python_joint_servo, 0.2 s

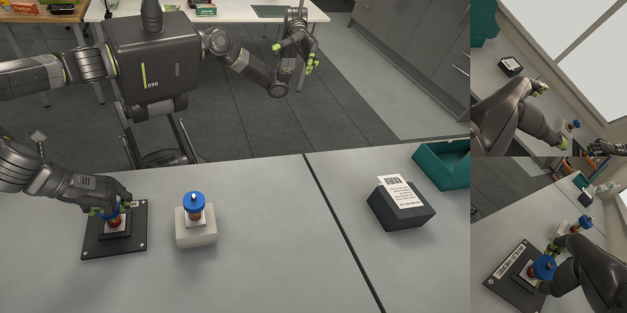R joints 128 60 -115 86 -45 70 118, 526 -295 100, 0 0 -100, 19 98 0, 50, tips 14 13 125, 24 78 126, 6 78 125, -10 43 56, -22 42 51. L joints 40 49 38 131 88 -87 92, 410 296 313, 36 -92 -17, -92 -38 8, 96, tips 15 12 123, 21 -106 124, 4 -106 125, -13 -107 122, -28 -104 102. Torso joints 154. Camera 961 -249 668, -57 39 -72, 50 86 7
right.servo_j([2.242, 1.048, -2.004, 1.493, -0.785, 1.225, 2.060])
right.gripper.move(0.050)
right.move_thumb(0.014, 0.013, 0.125)
right.move_index(0.024, 0.078, 0.126)
right.move_middle(0.006, 0.078, 0.125)
right.move_ring(-0.010, 0.043, 0.056)
right.move_little(-0.022, 0.042, 0.051)
left.servo_j([0.695, 0.848, 0.659, 2.288, 1.535, -1.514, 1.613])
left.gripper.move(0.096)
left.move_thumb(0.015, 0.012, 0.123)
left.move_index(0.021, -0.106, 0.124)
left.move_middle(0.004, -0.106, 0.125)
left.move_ring(-0.013, -0.107, 0.122)
left.move_little(-0.028, -0.104, 0.102)
torso.move(0.154)

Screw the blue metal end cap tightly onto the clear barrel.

right.servo_j([2.137, 0.893, -1.927, 1.256, -0.690, 1.558, 1.593])
right.gripper.move(0.062)
right.move_thumb(0.014, 0.009, 0.125)
right.move_index(0.024, 0.085, 0.126)
right.move_middle(0.006, 0.085, 0.125)
right.move_ring(-0.010, 0.042, 0.060)
right.move_little(-0.021, 0.040, 0.056)
left.servo_j([0.696, 0.848, 0.660, 2.288, 1.537, -1.515, 1.614])
